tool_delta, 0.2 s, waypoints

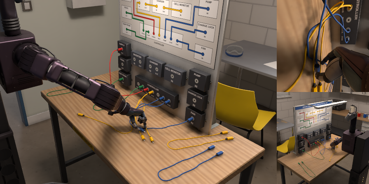R 18 745 1094, 43 77 -47, 73 1 68, 15, tips 13 20 104, 12 59 106, 5 36 62, -8 34 55, -18 33 50. Base. Camera 1568, 0 45 89, 100 0 0

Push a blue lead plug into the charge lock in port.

R504500510500500501501t500499500i500500499m500501500l501500499 B500499500
